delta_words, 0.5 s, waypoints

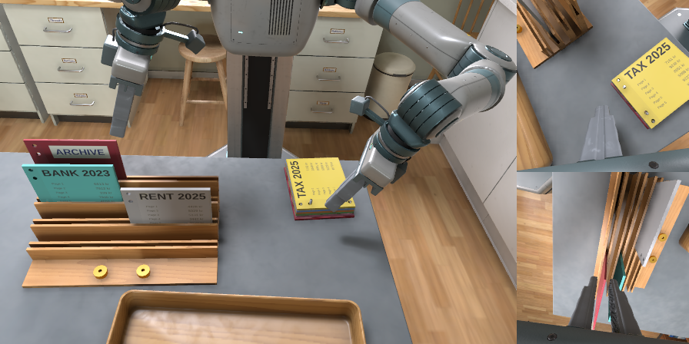R -230 440 548, -35 94 -3, 8 0 -100, 20. L 175 566 486, -37 93 6, 40 10 91, 0. Base. Camera 1479, 3 71 71, 100 -5 0

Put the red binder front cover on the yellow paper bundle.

R left 13 near 6 tipnear 1 cw 2 tipleft 3 L right 0 open 1 B500499500
